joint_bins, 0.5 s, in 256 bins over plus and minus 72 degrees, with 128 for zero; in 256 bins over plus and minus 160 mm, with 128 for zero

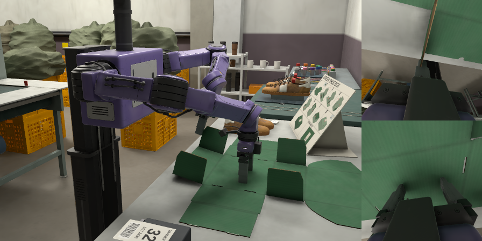R joints 91 16 70 82 -62 -84 89, 514 -22 15, 0 0 -100, 2 -100 0, 94. L joints 102 53 70 134 -47 -96 107, 291 142 89, -27 0 -96, 2 -100 0, 0. Torso joints 719. Base. Camera 700 -1084 508, -36 89 -28, 93 37 -1

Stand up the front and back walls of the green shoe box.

128 128 128 127 128 128 128 255 135 121 133 106 140 118 119 0 128 128 128 128
